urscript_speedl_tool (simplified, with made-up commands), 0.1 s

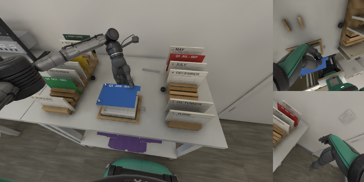R 447 206 202, -1 100 1, 13 -1 99, 96, tips 15 -12 123, 21 106 124, 4 106 125, -13 107 122, -28 104 102. L -29 362 292, 36 10 -93, 0 -99 -10, 0, tips 15 -40 124, 24 -53 125, 6 -53 125, -10 -43 56, -22 -42 51. Base. Head 8 45. Camera 464, -2 80 60, 100 2 0

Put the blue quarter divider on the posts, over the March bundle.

right: speedl(in_tool([0.000, 0.000, 0.000, 0.00, 0.00, 0.00]), a=5)
right: rq_move(0)
right: set_thumb([0.000, 0.000, 0.000])
right: set_index([0.000, 0.000, 0.000])
right: set_middle([0.000, 0.000, 0.000])
right: set_ring([0.000, 0.000, 0.000])
right: set_little([0.000, 0.000, 0.000])
left: speedl(in_tool([-0.002, -0.009, -0.002, 0.01, -0.09, 0.02]), a=5)
left: rq_move(255)
left: set_thumb([0.000, 0.000, 0.000])
left: set_index([0.000, 0.000, 0.000])
left: set_middle([0.000, 0.000, 0.000])
left: set_ring([0.000, 0.000, 0.000])
left: set_little([0.000, 0.000, 0.000])
set_base([0.000, 0.000, 0.00])
set_head([0.00, 0.00])
